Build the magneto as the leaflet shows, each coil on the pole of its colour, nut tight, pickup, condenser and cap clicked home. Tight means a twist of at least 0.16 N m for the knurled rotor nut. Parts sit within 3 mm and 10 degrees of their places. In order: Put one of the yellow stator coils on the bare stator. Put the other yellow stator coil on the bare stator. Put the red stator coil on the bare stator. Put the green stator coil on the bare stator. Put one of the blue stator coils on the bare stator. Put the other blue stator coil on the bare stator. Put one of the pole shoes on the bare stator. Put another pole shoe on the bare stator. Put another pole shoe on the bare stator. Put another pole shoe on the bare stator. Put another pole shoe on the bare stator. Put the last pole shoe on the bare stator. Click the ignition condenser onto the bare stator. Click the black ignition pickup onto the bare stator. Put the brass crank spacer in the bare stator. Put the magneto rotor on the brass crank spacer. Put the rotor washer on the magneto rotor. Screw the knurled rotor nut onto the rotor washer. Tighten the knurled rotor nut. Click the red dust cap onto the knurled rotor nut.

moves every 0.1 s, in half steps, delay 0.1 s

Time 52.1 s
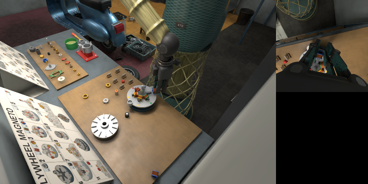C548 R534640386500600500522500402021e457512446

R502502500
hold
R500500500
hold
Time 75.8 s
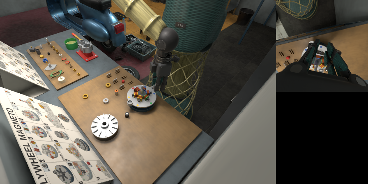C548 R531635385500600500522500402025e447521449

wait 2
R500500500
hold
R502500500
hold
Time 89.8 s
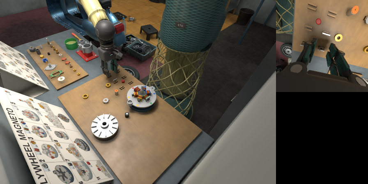C548 R470646422500600500427500432040e415524507

R502512498
R501526496
R501532496500498500500
R502528498
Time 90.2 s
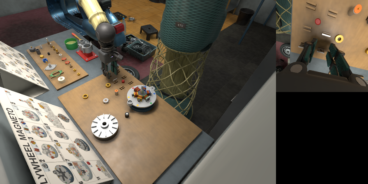C548 R470651421500600500427500432040e415525504

R500516500
hold
hold
R502500500500500500460
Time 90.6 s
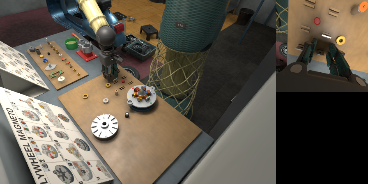C548 R470653421500600500427500431041e415526503

hold
hold
hold
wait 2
R502480500e499498510
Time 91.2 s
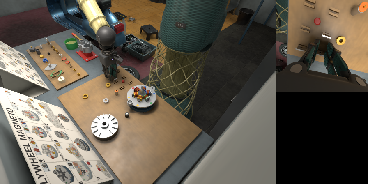C548 R470653421500600500427500431025e415526503

R508460497500492500500e502488514
R533456487500462500500e511482490
R559462475500432500500e519480463
R574470467502414502500e524484442
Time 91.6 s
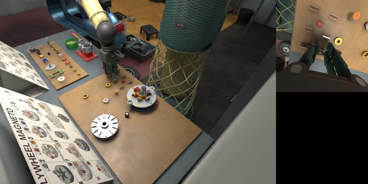C548 R474646419500600500442500419025e417522501

R578474465502406500500e525490436
R578476467500404498500e526494438
R578474467498404498500e528494439
R580476466500404498500e526498440
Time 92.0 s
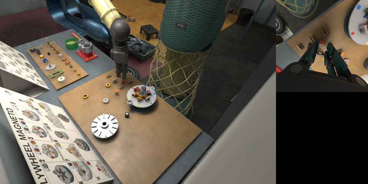C548 R491640411500600500509500400025e423520486

R580476464500404500500e527500438
R578476465500404500500e530502439
R576476467500406498500e530504441
R569480472500416498500e527504450
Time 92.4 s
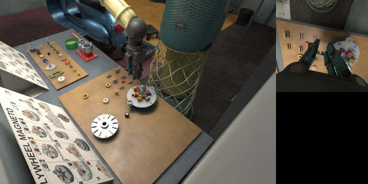C548 R508635404499600500573501431025e430520472

R557486476500432498500e524506456
R536500485500456498500e514510470
R515514494500478500500e505512481
R504518499
